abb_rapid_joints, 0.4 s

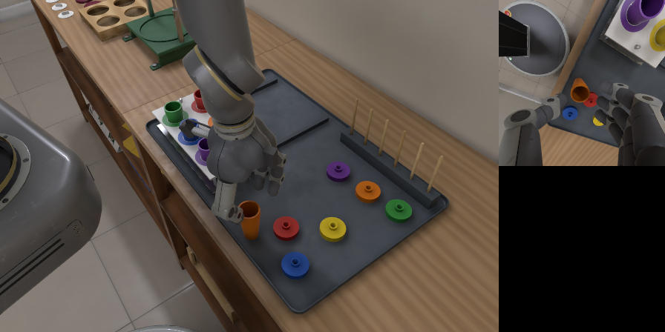R joints 8 37 -9 142 -71 -9 51, 383 -90 122, 8 1 -100, 98 16 8, 54, tips 0 -40 176, 30 38 178, 0 37 178, -30 37 178. Torso joints 935. Camera 50 -412 690, 50 47 -73, 63 -77 -6
MoveAbsJ [7.9,36.8,-9.2,141.6,-70.7,-8.8,51.1], vmax, fine, tool0;
g_MoveTo 53.7;
Set_thumb [0.0,-39.9,176.1];
Set_index [30.3,37.8,177.7];
Set_middle [0.0,37.1,177.8];
Set_ring [-30.3,37.5,178.1];
Set_torso [935.4];

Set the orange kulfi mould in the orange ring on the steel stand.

MoveAbsJ [0.9,43.5,-15.9,139.9,-58.1,-16.3,44.8], vmax, fine, tool0;
g_MoveTo 53.9;
Set_thumb [0.0,-40.2,176.2];
Set_index [30.3,38.0,177.7];
Set_ring [-30.3,37.7,178.1];
